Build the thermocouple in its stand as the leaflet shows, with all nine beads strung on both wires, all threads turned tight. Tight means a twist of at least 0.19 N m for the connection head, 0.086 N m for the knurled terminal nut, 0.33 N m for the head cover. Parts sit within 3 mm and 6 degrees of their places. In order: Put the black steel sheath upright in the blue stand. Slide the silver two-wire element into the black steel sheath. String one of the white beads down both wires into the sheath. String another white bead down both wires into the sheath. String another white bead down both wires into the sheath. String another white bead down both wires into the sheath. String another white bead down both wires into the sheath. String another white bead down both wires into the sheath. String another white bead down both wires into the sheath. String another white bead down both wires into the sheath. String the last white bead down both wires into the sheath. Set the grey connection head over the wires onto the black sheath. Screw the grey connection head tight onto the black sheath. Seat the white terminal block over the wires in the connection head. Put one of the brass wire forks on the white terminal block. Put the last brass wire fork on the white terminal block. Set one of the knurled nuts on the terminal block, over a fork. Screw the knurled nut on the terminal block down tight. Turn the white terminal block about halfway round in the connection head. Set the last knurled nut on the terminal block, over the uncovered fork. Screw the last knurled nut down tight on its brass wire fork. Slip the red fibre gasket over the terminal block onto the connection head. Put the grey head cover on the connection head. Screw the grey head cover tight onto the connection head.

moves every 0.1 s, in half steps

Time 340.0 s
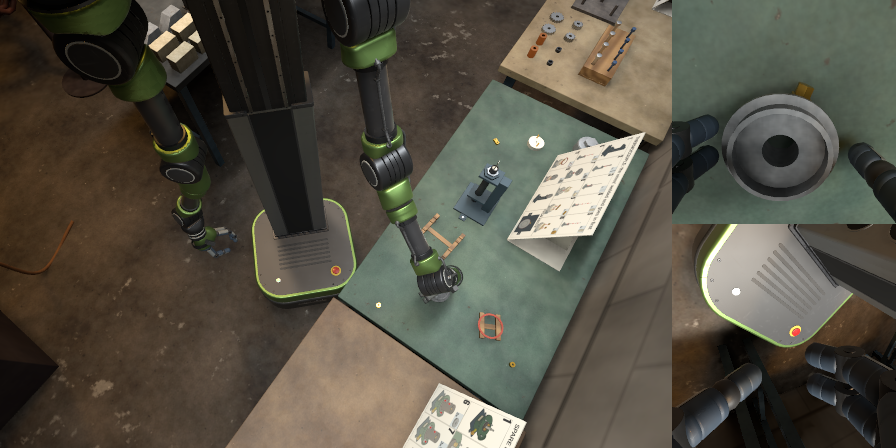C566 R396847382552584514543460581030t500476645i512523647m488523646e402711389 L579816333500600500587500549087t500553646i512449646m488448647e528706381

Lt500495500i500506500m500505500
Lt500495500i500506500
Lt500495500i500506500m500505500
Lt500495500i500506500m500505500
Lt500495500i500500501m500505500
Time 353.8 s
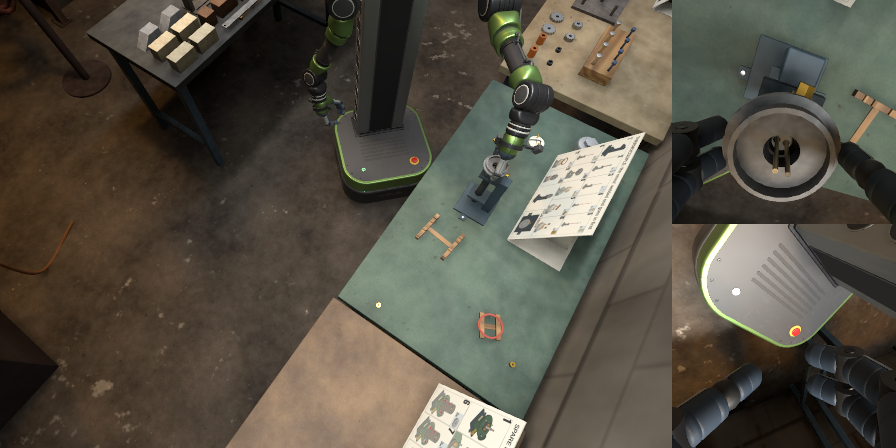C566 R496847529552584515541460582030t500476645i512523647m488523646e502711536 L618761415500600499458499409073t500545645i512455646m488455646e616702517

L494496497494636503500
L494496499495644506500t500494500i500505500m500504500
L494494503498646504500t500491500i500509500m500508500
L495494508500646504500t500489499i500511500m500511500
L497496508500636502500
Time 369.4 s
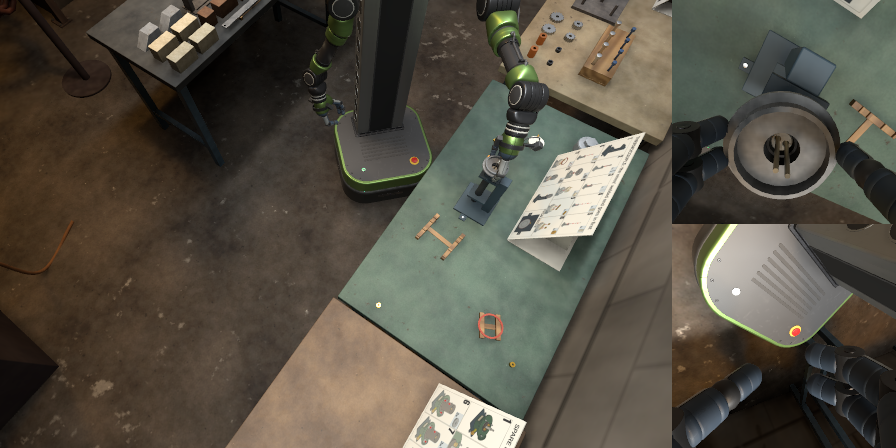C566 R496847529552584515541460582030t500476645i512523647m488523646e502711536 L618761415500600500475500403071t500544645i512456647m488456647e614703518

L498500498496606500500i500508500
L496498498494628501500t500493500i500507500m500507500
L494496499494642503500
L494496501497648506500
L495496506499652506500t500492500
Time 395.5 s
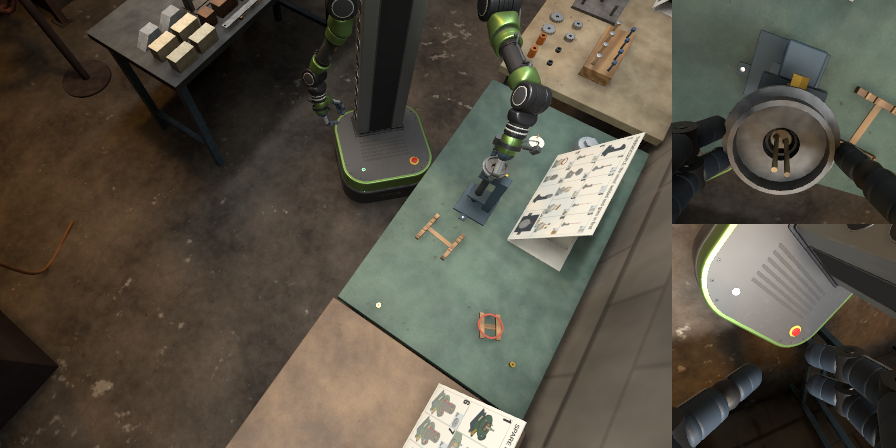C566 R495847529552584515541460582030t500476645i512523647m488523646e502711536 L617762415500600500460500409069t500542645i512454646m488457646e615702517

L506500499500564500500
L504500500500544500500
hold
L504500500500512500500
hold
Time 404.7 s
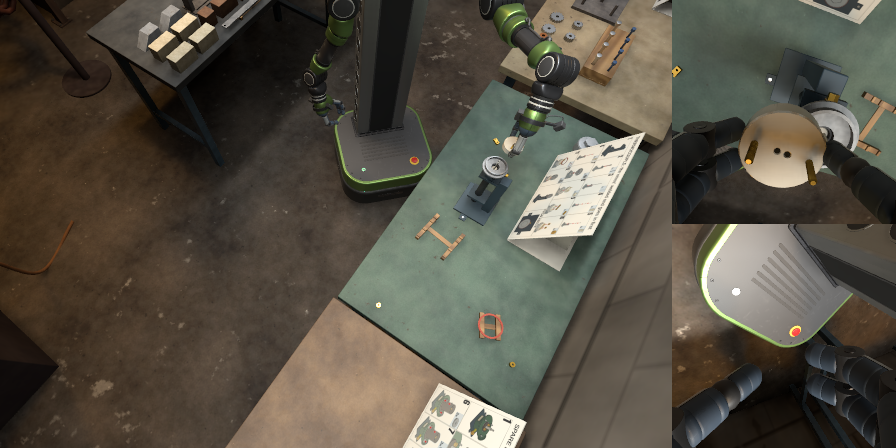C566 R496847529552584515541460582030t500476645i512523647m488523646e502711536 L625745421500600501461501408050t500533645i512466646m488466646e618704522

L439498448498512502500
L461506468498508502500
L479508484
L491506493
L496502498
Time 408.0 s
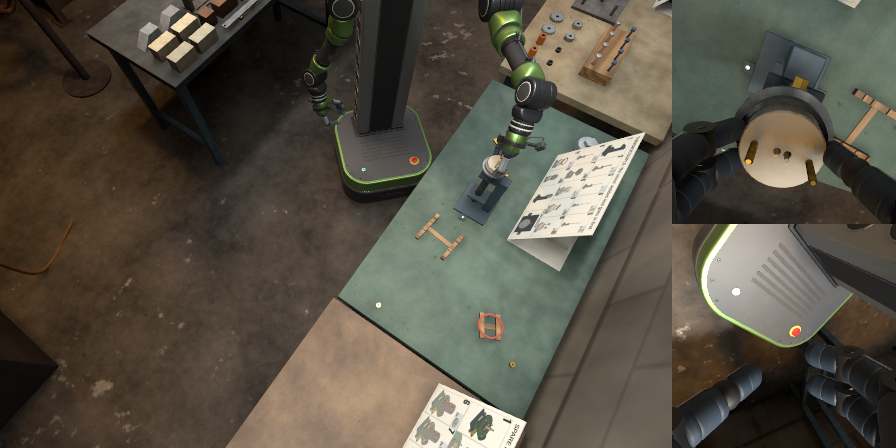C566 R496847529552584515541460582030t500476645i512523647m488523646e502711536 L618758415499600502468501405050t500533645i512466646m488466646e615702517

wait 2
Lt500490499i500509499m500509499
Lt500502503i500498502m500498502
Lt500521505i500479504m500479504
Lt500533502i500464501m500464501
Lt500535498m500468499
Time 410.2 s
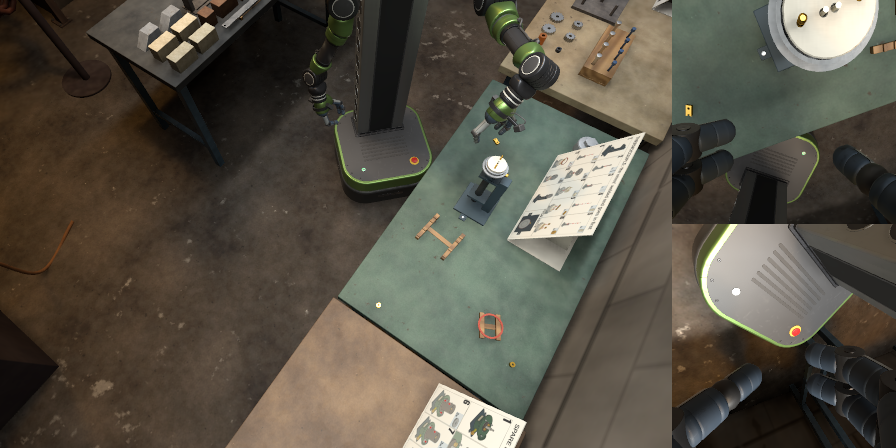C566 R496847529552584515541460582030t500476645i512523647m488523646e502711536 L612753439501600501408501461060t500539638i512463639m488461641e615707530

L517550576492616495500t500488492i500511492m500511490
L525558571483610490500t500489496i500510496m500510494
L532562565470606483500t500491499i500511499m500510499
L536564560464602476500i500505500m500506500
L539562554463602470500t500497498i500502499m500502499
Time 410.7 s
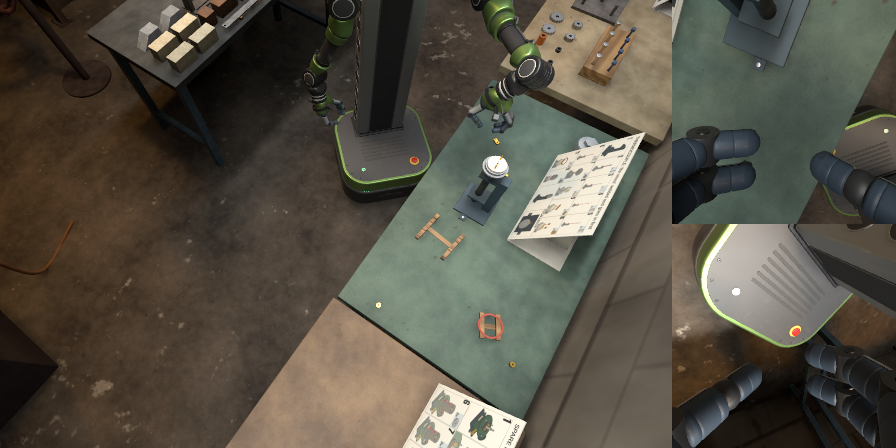C566 R496847529552584515541460582030t500476645i512523647m488523646e502711536 L618765452506598483408512537029t500524630i512478631m488477631e614710540

L538560548471604465500t500497500i500503500m500503500
L536558542482608462500t500495500i500505500m500505500
L537556538494610463500t500496501
L537554536503612464500t500499500i500501500m500501500
L539554536517612470500t500496498i500503499m500503499
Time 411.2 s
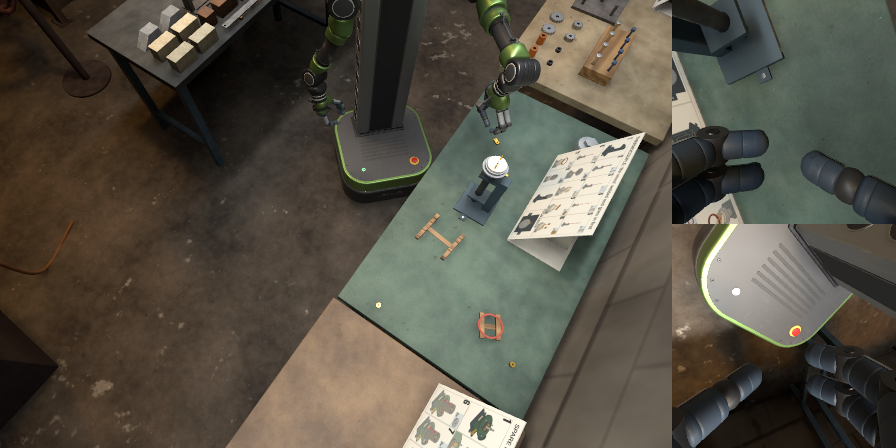C566 R496847529552584515541460582030t500476645i512523647m488523646e502711536 L626777460508593464464536586020t500519629i512482631m488481631e612711549

L539556536529610475500t500499500i500501500m500502500
L541558536540606480500
L543562536548602487500
L546566539547598489500
L552572541541598492500
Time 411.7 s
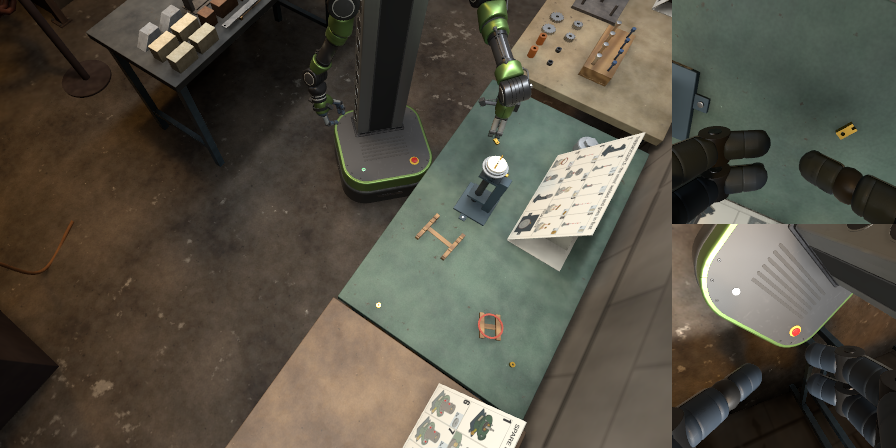C566 R496847529552584515541460582030t500476645i512523647m488523646e502711536 L634789467500599483533516593017t500518629i512483631m488483631e614710541

L554578547529596493500
L555580550517594496500
L551578549506582497500
L544572542500566498500
L531560531498546498500
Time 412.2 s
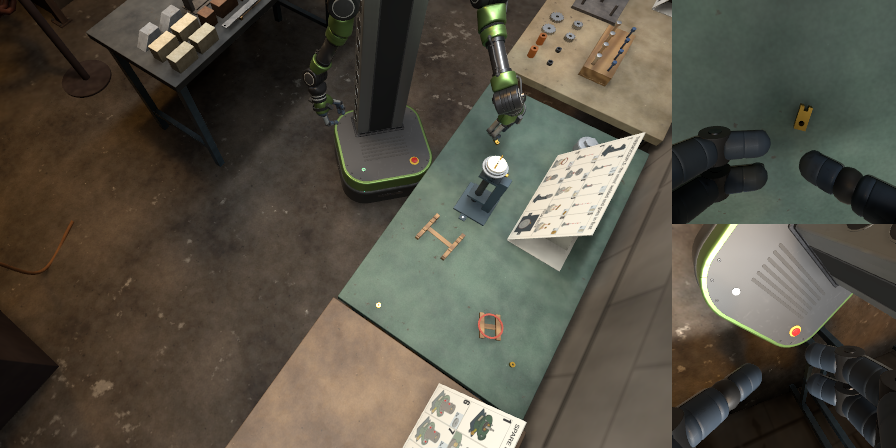C566 R496847529552584515541460582030t500476645i512523647m488523646e502711536 L646807477499600500586500551018t500518629i512483631m488483631e614710543

L518548520498528498500
L509532509
L504520504498506500500
hold
hold
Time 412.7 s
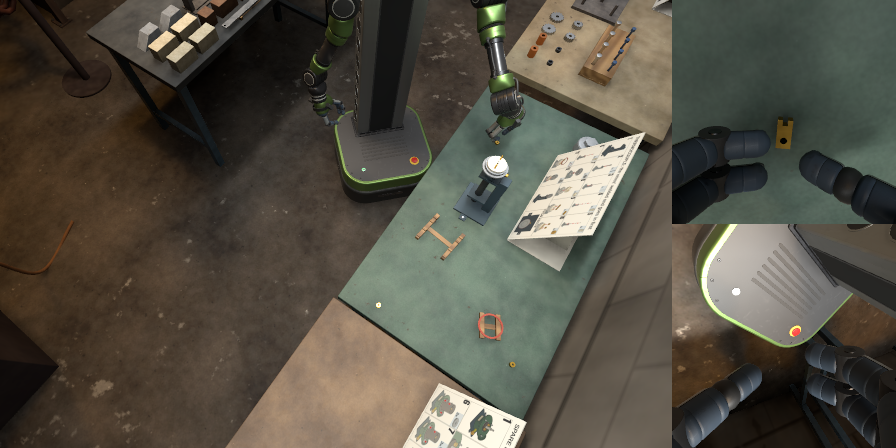C566 R496847529552584515541460582030t500476645i512523647m488523646e502711536 L648814480500600500592500539018t500518629i512483631m488483631e615710543

L500500502
hold
hold
L500510500
L498522500502500498500
L498532502
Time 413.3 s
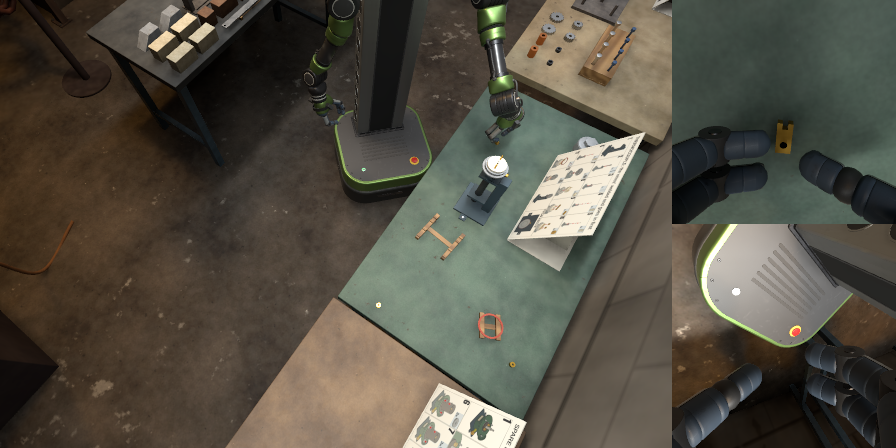C566 R496847529552584515541460582030t500476645i512523647m488523646e502711536 L648816480500600500592500540018t500518629i512483631m488483631e615710541

L498536502
L500536502
L500530500
L500518500
L500508502
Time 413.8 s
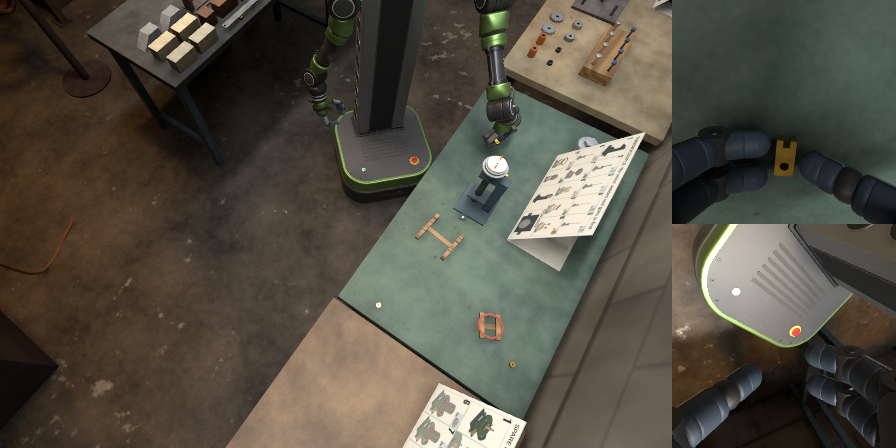C566 R496847529552584515541460582030t500476645i512523647m488523646e502711536 L648822479501600501592499540018t500518629i512483631m488483631e617708534

hold
Lt500496500i500504500m500504500
Lt500495500i500505500m500505500
Lt500495500i500505500m500505500
Lt500495500i500505500m500505500
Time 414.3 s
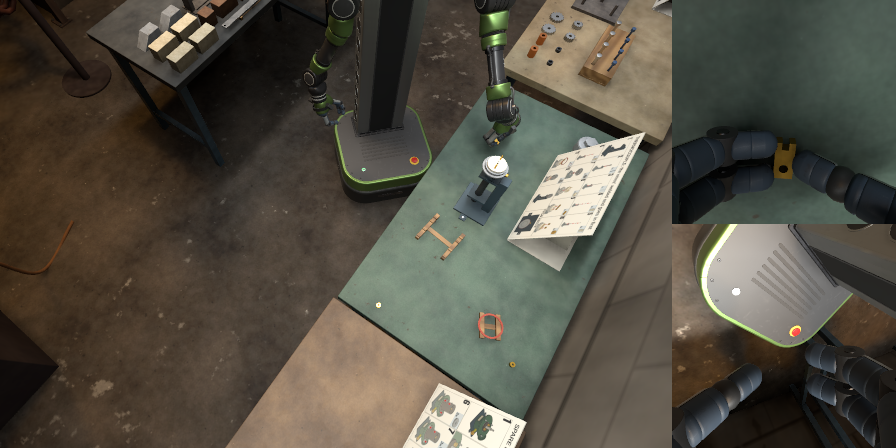C566 R496847529552584515541460582030t500476645i512523647m488523646e502711536 L648823480501600501592499540009t500513629i512488631m488488631e617708534

Lt500495500i500505500m500505500
Lt500499499i500501499m500501499
Lt500498498i500502498m500502498
Lt500497497
Lt500496498i500503499m500503499
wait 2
L500484502
L498466500
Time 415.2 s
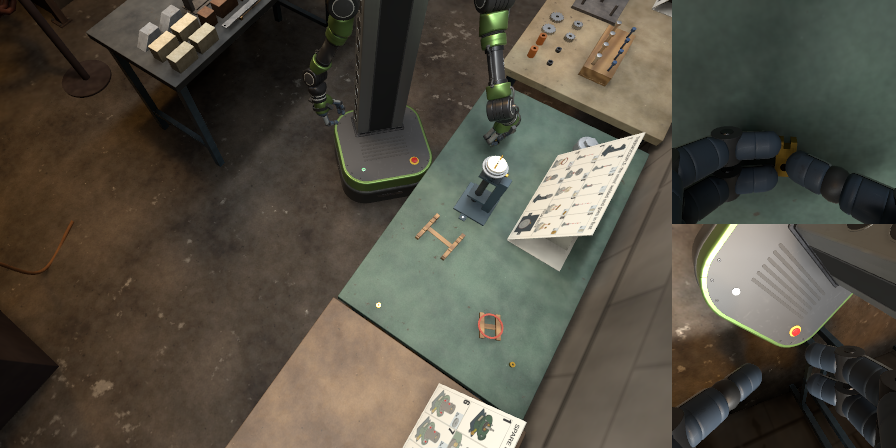C566 R496847529552584515541460582030t500476645i512523647m488523646e502711536 L648822480501600501592499539003t500510628i512490630m488490630e617709535

L493436485498506500500t500498499i500503499m500503499
L485412468498514500500t500497499
L473392447500526500500t500496498
L465378430500536500500t500495497i500504498m500503498
L460372418500542500500m500504498
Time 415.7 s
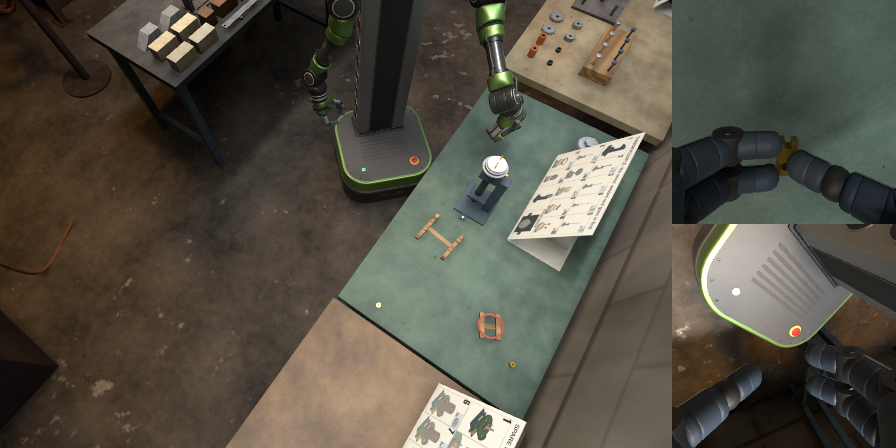C566 R496847529552584515541460582030t500476645i512523647m488523646e502711536 L645804472501600500596499528003t500510629i512490631m488490631e614710543

L458368412500546502500
L457368409500548502500
L457366409500548502500
L456366411500548500500
L458368414500548500500
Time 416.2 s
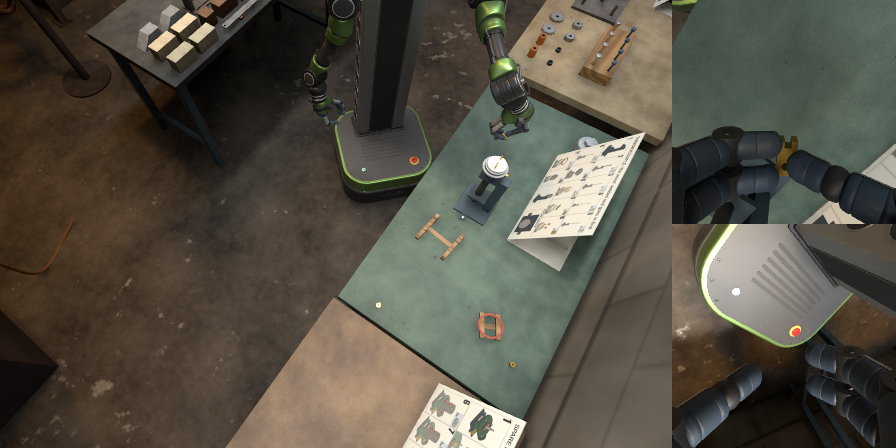C566 R496847529552584515541460582030t500476645i512523647m488523646e502711536 L636777453500600500600500495003t500510629i512490631m488490630e612710540

L456368411500548500500
L457370409500546502500
L455374405500544502500
L452384399500544502500
L447408388500542500500
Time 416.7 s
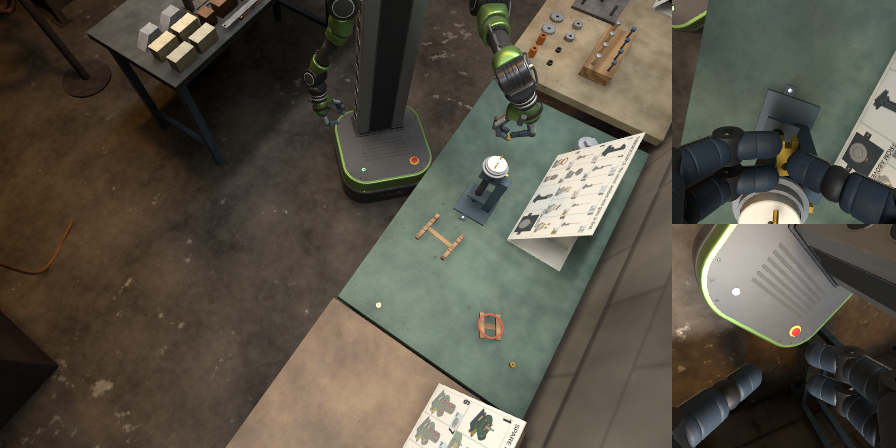C566 R496847529552584515541460582030t500476645i512523647m488523646e502711536 L626751434500600500593500462003t500510629i512490631m488490630e611706526

L445438384500538500500
L450482397498530500500
L462518420498522502500
L477536452498514502500
L488538479
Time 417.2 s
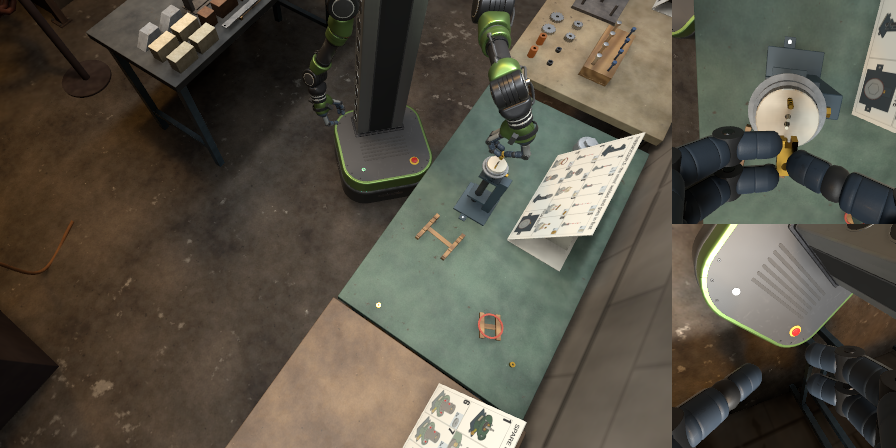C566 R496847529552584515541460582030t500476645i512523647m488523646e502711536 L617747414500600501583501444003t500510629i512490631m488490630e608698510

L497526494
L500516500
hold
hold
hold
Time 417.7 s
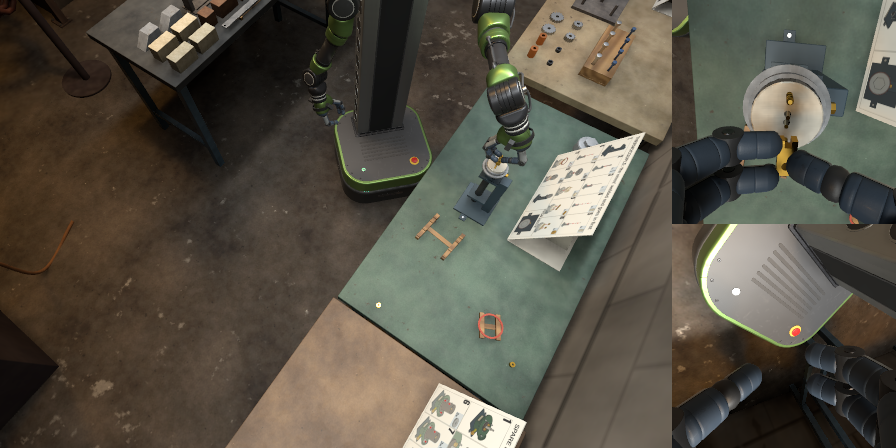C566 R496847529552584515541460582030t500476645i512523647m488523646e502711536 L616751413499600500582500443003t500510629i512490631m488490630e608698509

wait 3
L502500504
Lt500494496i500503499m500503499
hold
hold
L500502502497500492500
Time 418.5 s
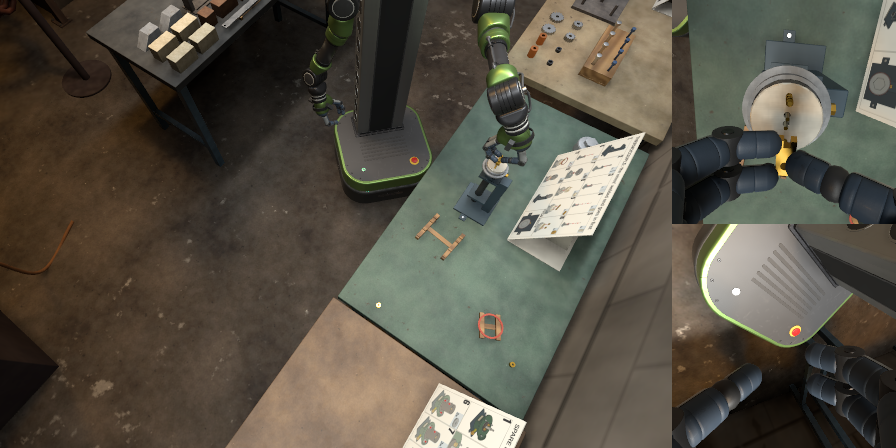C566 R496847529552584515541460582030t500476645i512523647m488523646e502711536 L617751413499600500582500443003t500510628i512490631m488490631e608698509

L498506504493498487500
L498510504493498487500
L498510504
L500512502
L502514502498500498500
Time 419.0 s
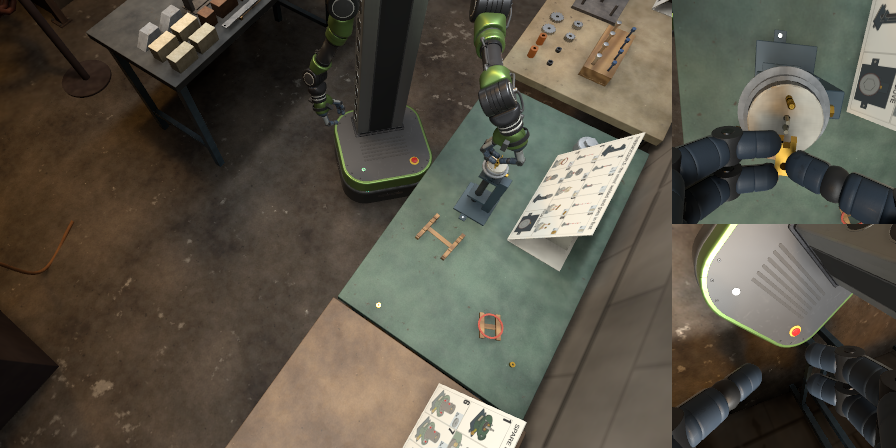C566 R496847529552584515541460582030t500476645i512523647m488523646e502711536 L616753413506600497582493444003t500510628i512490631m488490631e607699511

L502516502
L500516502
L500518502
L500518502
Lt500495497i500505497
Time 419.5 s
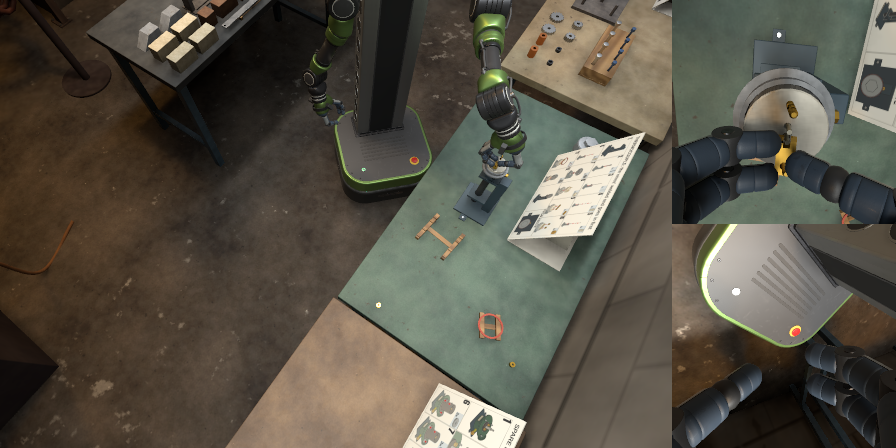C566 R496847529552584515541460582030t500476645i512523647m488523646e502711536 L616757413506600496582493444003t500510628i512490631m488490631e606699511

hold
hold
hold
Lt500498499i500502499m500502499
Lt500499500i500501500m500501500
Lt500502500i500498500m500498500
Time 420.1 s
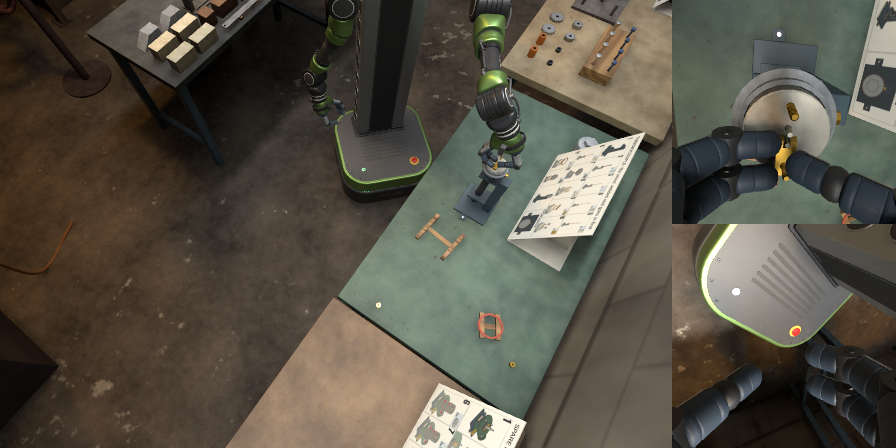C566 R496847529552584515541460582030t500476645i512523647m488523646e502711536 L616757413506600496582493444003t500510628i512490631m488490631e607699511

Lt500503500i500497500m500497500
Lt500505500i500495500m500495500
Lt500505501i500495500m500495500
hold
Lt500503501
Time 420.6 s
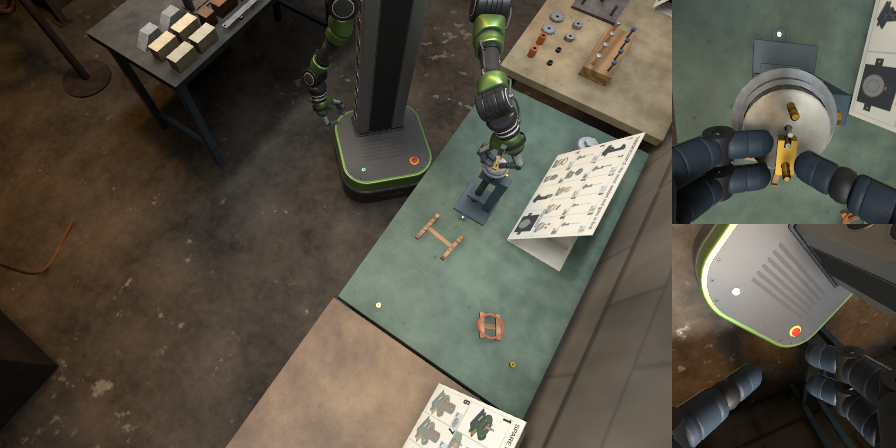C566 R496847529552584515541460582030t500476645i512523647m488523646e502711536 L616758413506600496582493444013t500515629i512485631m488485631e606699511

L502490504i500498499m500498499
L502474504t500502500
L515462508500498500500
L537456514500496500500t500501500
L564464522500494502500
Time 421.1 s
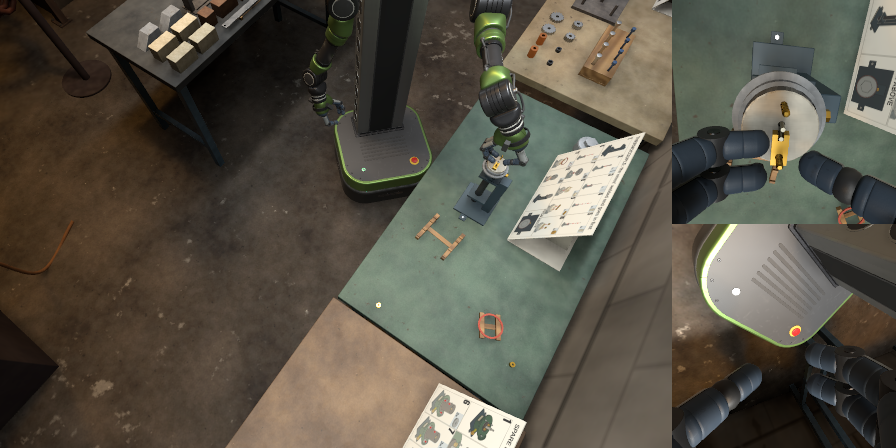C566 R496847529552584515541460582030t500476645i512523647m488523646e502711536 L618753413506600496583492445018t500518629i512483630m488483630e607699512

L586476528500492502500
L603488534500492502500
L613494537500490502500
L626496542498492504500
L640494544498492504500
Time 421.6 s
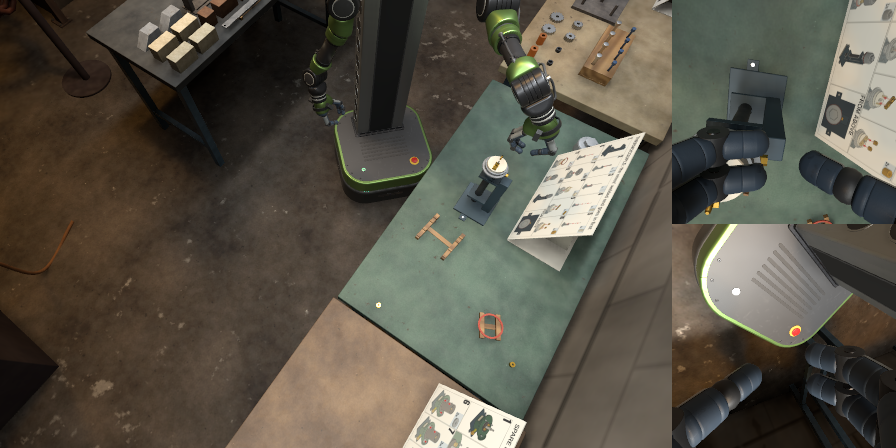C566 R496847529552584515541460582030t500476645i512523647m488523646e502711536 L639750420505600496586494450018t500518629i512483630m488483630e614702517

L652496549498492504500
L658496552498494504500
L660496552498494504500
L660496552498496504500
L658494552498496504500
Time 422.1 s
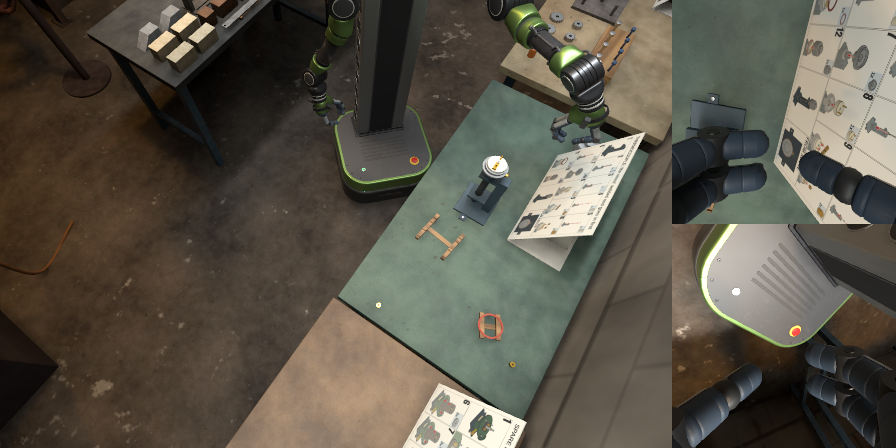C566 R496847529552584515541460582030t500476645i512523647m488523646e502711536 L672749429501600495588497453018t500518629i512483630m488483630e625703521

L658494552498498504500
L658494552496498504500
L660496554496500504500
L660494554496500504500
L660494554498498504500
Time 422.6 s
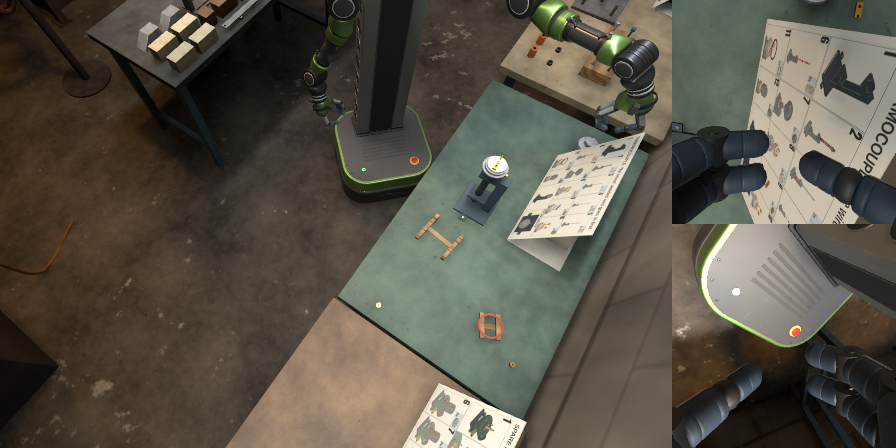C566 R496847529552584515541460582030t500476645i512523647m488523646e502711536 L705749439497600493589499454018t500518629i512483630m488483630e639699520

L658494552498498504500
L656498551498496504500
L646504548
L630512545498496502500
L599520536498496500500
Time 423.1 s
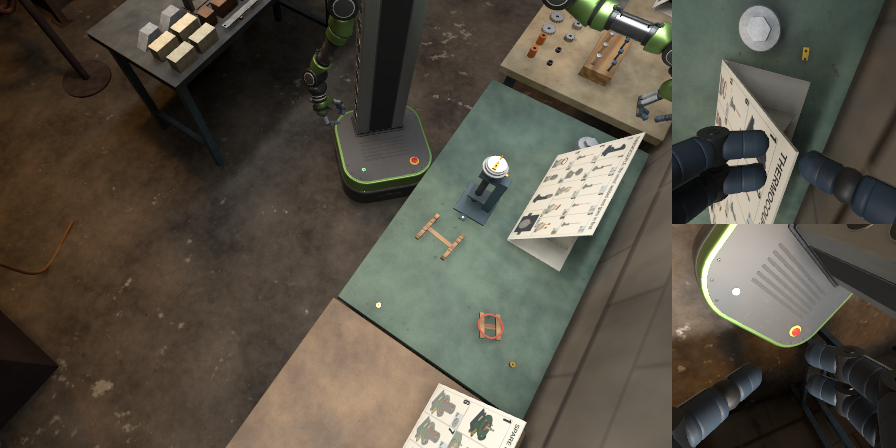C566 R496847529552584515541460582030t500476645i512523647m488523646e502711536 L736749449494599491590502456018t500518629i512483630m488483630e658688517

L564526524
L533524513
hold
hold
hold
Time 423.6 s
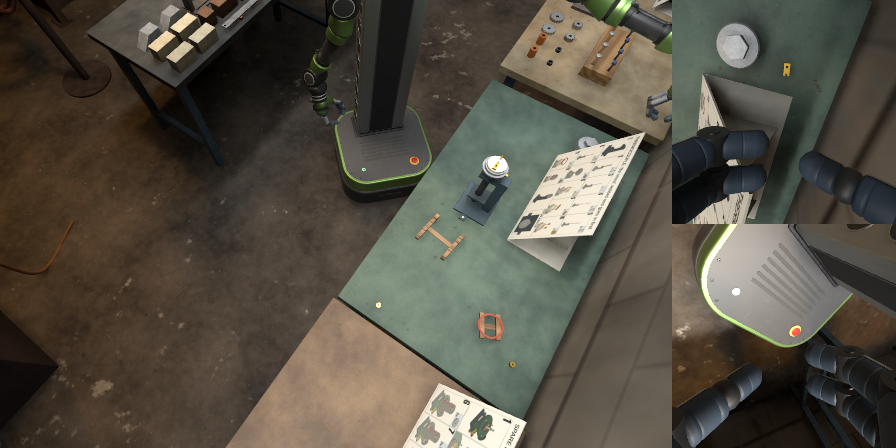C566 R496847529552584515541460582030t500476645i512523647m488523646e502711536 L745754452494599491590501457018t500518629i512483630m488483630e665683516

hold
hold
hold
L496498502
L494496499
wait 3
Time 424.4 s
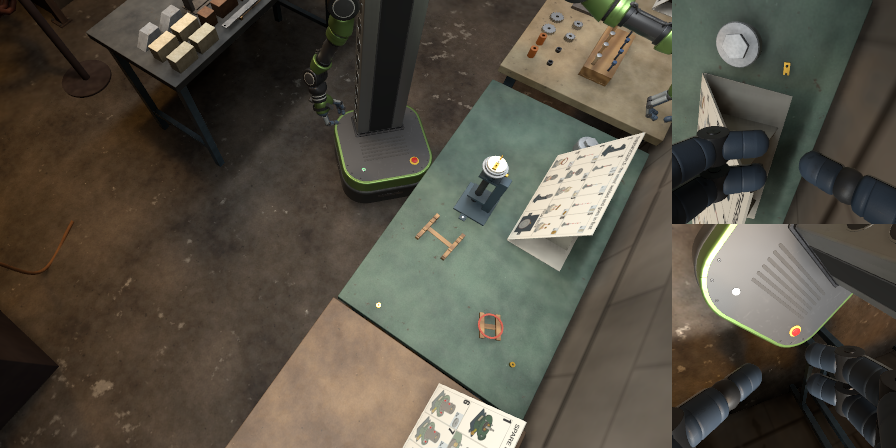C566 R496847529552584515541460582030t500476645i512523647m488523646e502711536 L745754451494599491590501457018t500518629i512483630m488483630e664683516

hold
R498502502 L498500504
R498508502e500508500 L498506504e502506498
R498520502e502520500 L498518502e502518498
R498532502e504534500 L498528502e502532498
R498544500e502544500 L498540502e502542498
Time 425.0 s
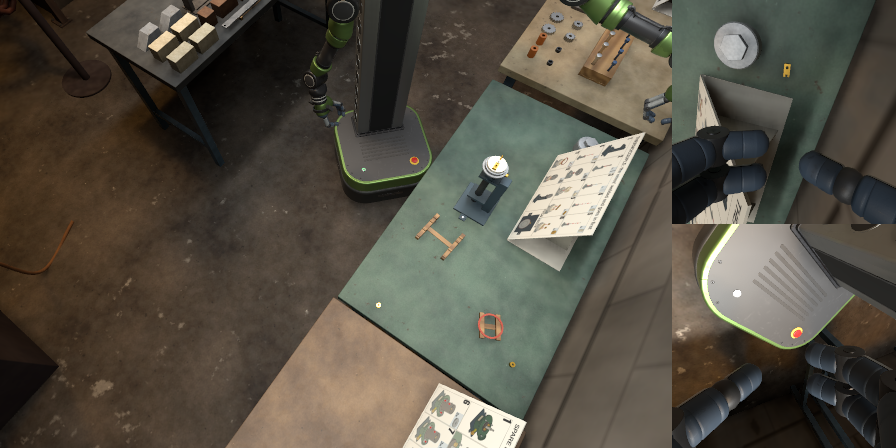C566 R496850529552584515541460582030t500476645i512523647m488523646e501714536 L745757452494599491590501457018t500518629i512483630m488483630e665685516

R498554500e486550501 L498550502e502548498
R498564500e452550499 L498562502e504548498
R498562502e460552500 L498558502e502548498
R498558502e478552500 L496554502e502550498
R498558502e480552500 L498552502e502552498
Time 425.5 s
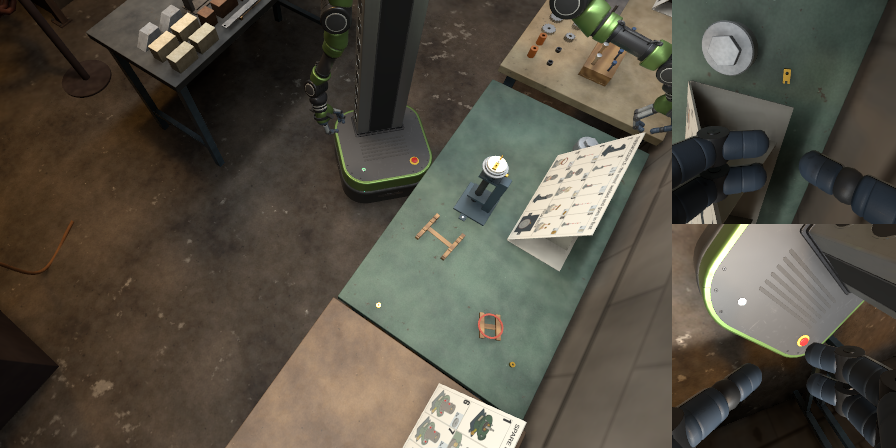C566 R496863529552584515541460582030t500476645i512523647m488523646e496724536 L745770452494599491590501457018t500518629i512483630m488483630e665696516

R500558502e484554500 L498554502e502552498
R498554502e504556500 L498552502e502554498
R500554502e506556501 L498552502e500554498
R500556500e496554500 L498552502e502552498
R498554500e502554500 L498552502e502552498
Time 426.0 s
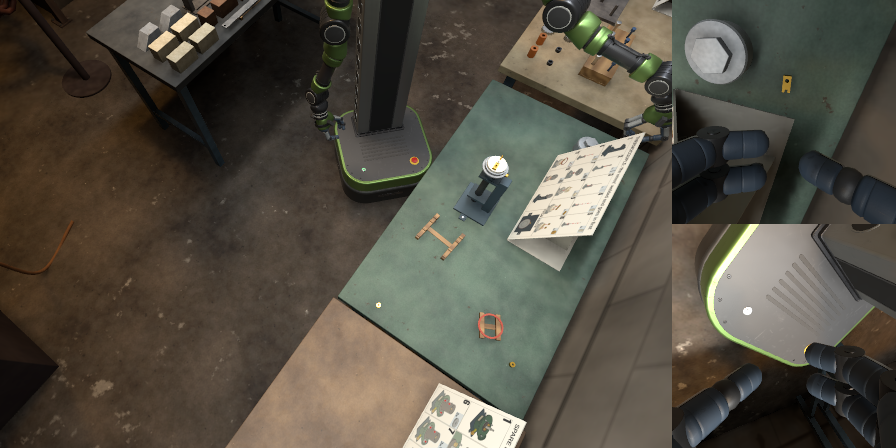C566 R496873529552584515541460582030t500476645i512523647m488523646e494736536 L745780452494599491590501457018t500518629i512483630m488483630e665707516

R498556500e492554499 L498552502e502552498
R498552502e510556499 L498550502e500554500
R498554502e498554500 L498550502e500552498
R500552502e512554499 L498548502e500552500
R500554502e504554500 L498550502e500552498
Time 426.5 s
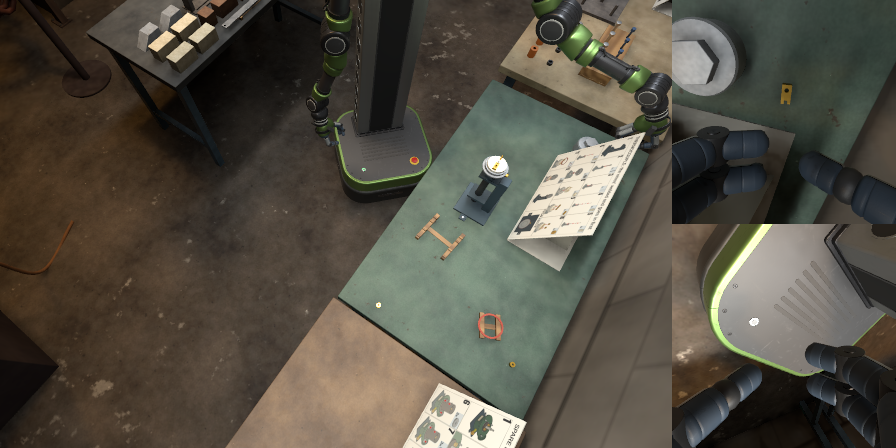C566 R496885529552584515541460582030t500476645i512523647m488523646e494747536 L745791452494599491590501457018t500518629i512483630m488483630e665718516

R500554500e508556499 L498550502e500552498
R498556500e496554500 L498552502e502552498
R498556500e494554499 L498552502e502552498
R498554502e500554500 L498552502e502552498
R500554502e502554500 L498550502e500552498
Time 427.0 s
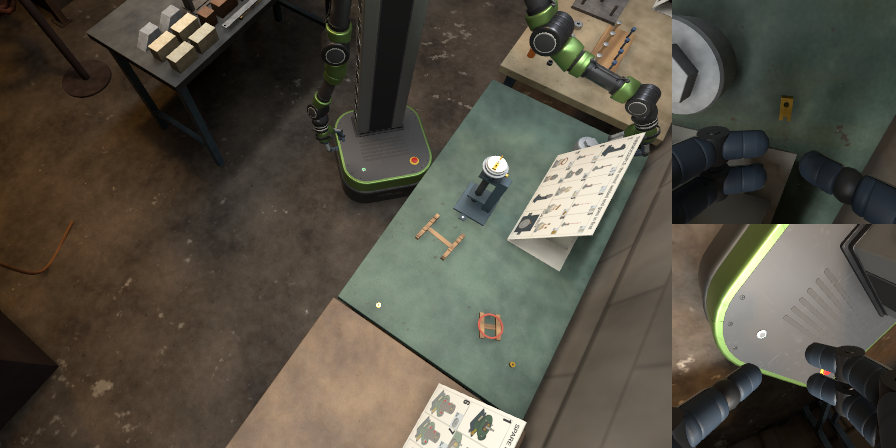C566 R496897529551584515541460582030t500476645i512523647m488523646e494758536 L745804452494599491590501457018t500518629i512483630m488483630e665730516

R500552502e506554501 L498550502e500552498
R500552500e510554499 L498548502e500552500
R498546500e538556500 L498542502e500554500
R498536500e552552501 L498534500e498550500
R500524502e540536500 L498522500e500534500
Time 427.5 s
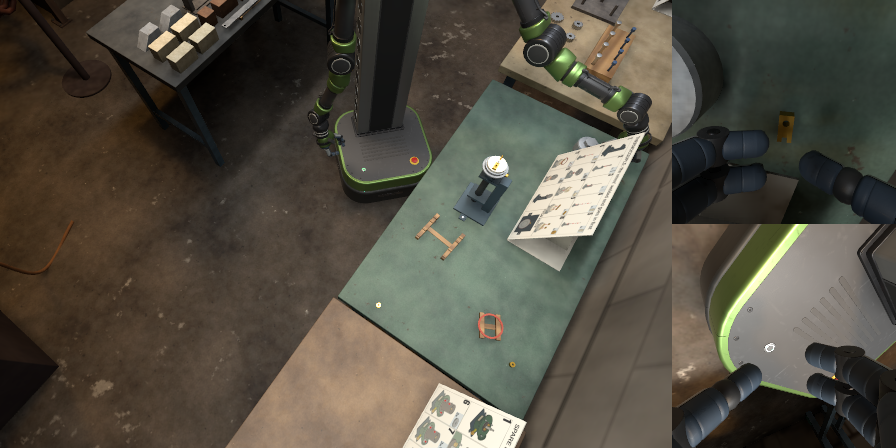C566 R496906529552584515541460582030t500476645i512523647m488523646e499770536 L745813452494599491590501457018t500518629i512483630m488483630e665741516

Re520518500
L498502502
hold
hold
hold
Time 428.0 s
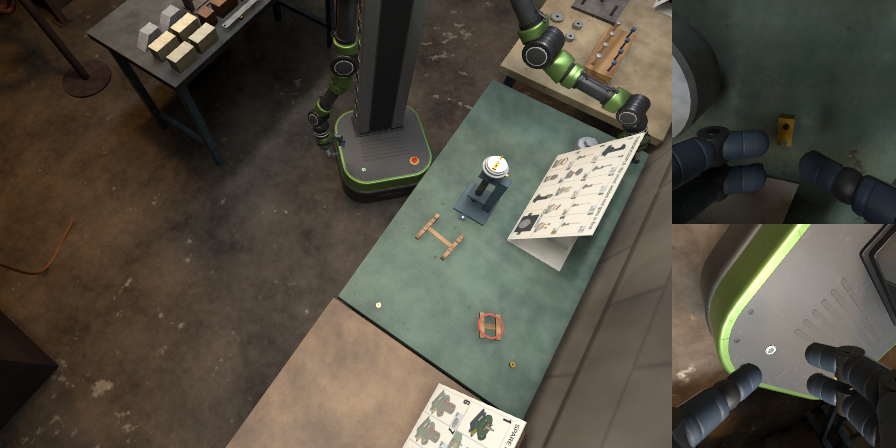C566 R496907529552584515541460582030t500476645i512523647m488523646e502772536 L745814452495599491590501457018t500518629i512483630m488483630e664743516

R500500500 L496508500504502498500
L496518500506502497500
L494530499507502495500
L496534500
L496534500
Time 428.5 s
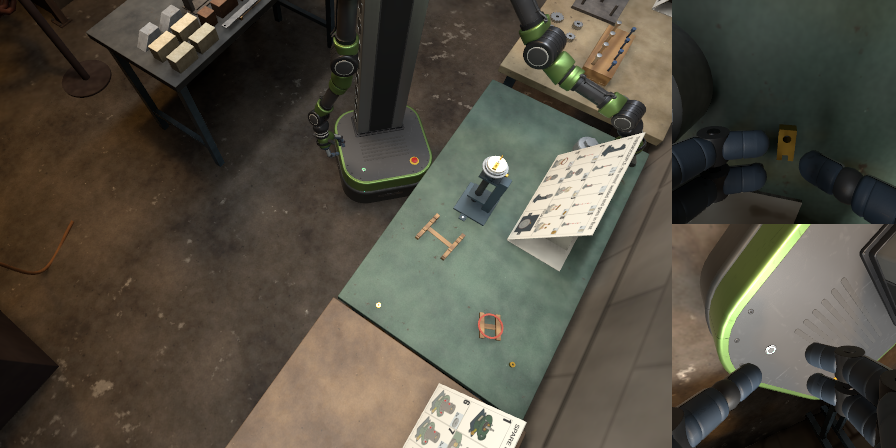C566 R496907529552584515541460582030t500476645i512523647m488523646e502772536 L745819451497600494590501456018t500518629i512483630m488483630e665742515

L498530500
hold
hold
hold
L496502502500500500500t500496500i500504500m500504500
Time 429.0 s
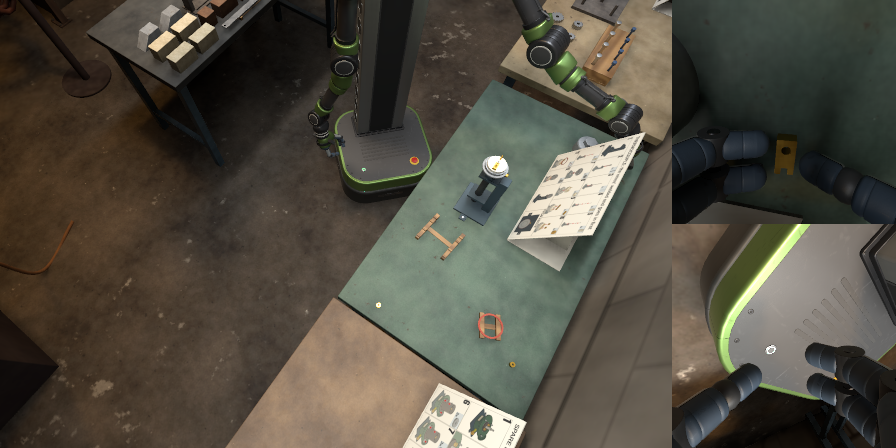C566 R496907529552584515541460582030t500476645i512523647m488523646e502772536 L745822451496600495590501456018t500518629i512483630m488483630e666740513

Li500505500m500505500
L498500502t500495500
Lt500495500i500505500m500505500
Lt500495500i500505500m500505500
Lt500501500i500500501m500502500
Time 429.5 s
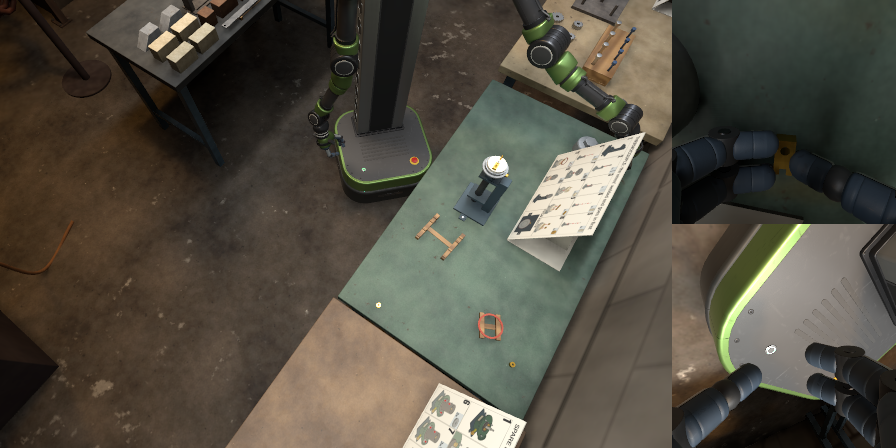C566 R496907529552584515541460582030t500476645i512523647m488523646e502772536 L744823451496600495590501456007t500512630i512488631m488488631e666740513

Lt500499499i500501499m500501499
L498500502t500497497i500502498m500502498
Lm500501499
Lt500496498m500502499
Li500502499
Lt500499500
Lt500499500
hold
Lt500498500i500502499m500502499
L498492502i500503499m500503499
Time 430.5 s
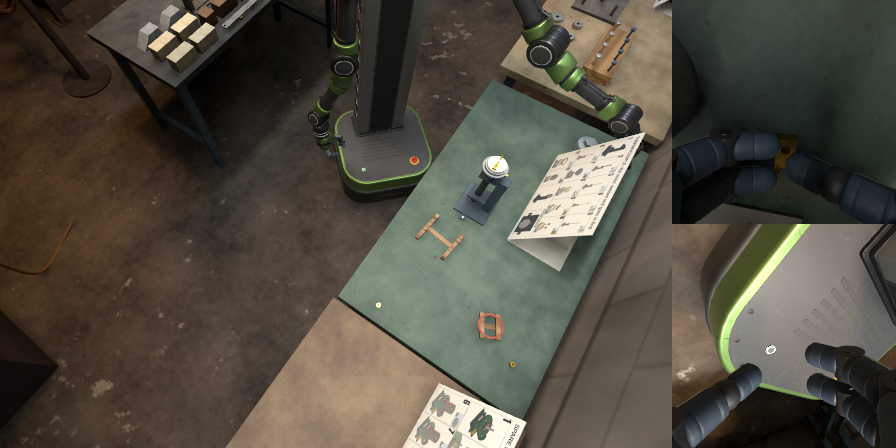C566 R496907529552584515541460582030t500476645i512523647m488523646e502772536 L745822451497600495590501456003t500510627i512489630m488489630e666740513

L498476502t500497499
L498456504500498500500
L497436508502496502500t500496498i500503499m500503499
L492422517504492504500
L489408529505488509500
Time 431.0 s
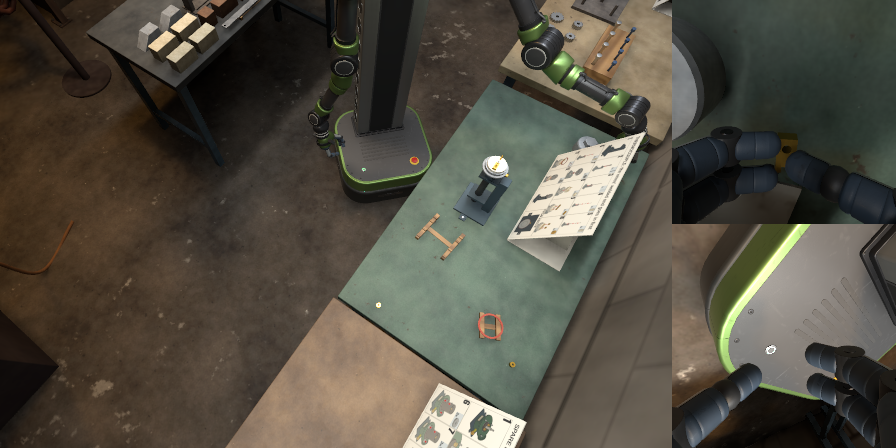C566 R496907529552584515541460582030t500476645i512523647m488523646e502772536 L744814452496600495591502458003t500510628i512490630m488490630e664744515

L478398544509480513500
L464388557514474517500m500504498
L446384561525466516500
L430384557537460512500
L420388538546458504500
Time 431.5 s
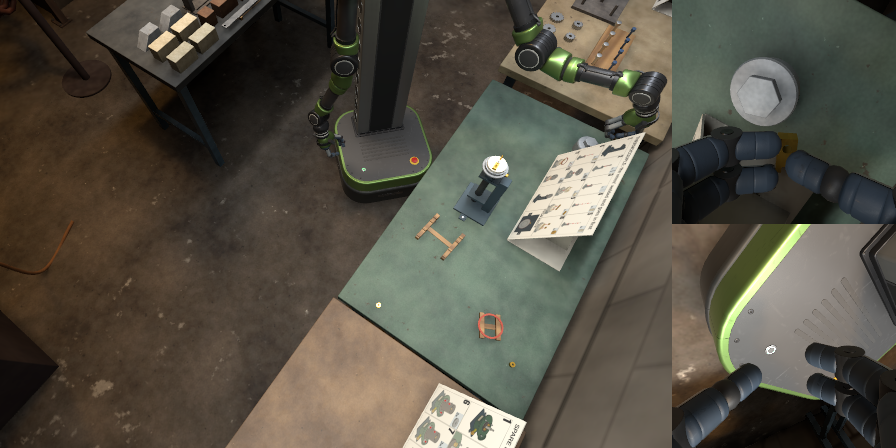C566 R496907529552584515541460582030t500476645i512523647m488523646e502772536 L735790464486599508597515481003t500510628i512490630m488490630e660747518

L420396512547462495500
L421398484537470488500
L419394460524480484500
L415390445508490483500t500495497
L408388437496502483500
